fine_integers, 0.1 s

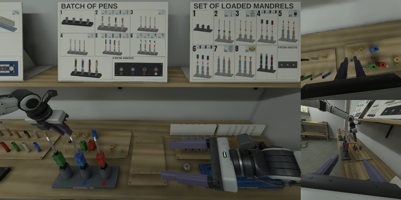R 422 -35 1000, 23 91 -34, 97 -25 0, 100. L 595 443 905, 37 3 -93, 6 -100 0, 24. Base. Head 4 31. Camera 160 7 1366, 85 6 -52, 7 -100 0
42234,-3523,99987,-16699,-12981,-11712,9969,59529,44251,90454,-30683,-941,-5943,2351,0,0,0,719,5419

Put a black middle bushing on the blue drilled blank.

42231,-3523,99986,-16699,-12982,-11713,9969,59528,44250,88554,-30680,-946,-5946,2352,-1,0,0,725,5420
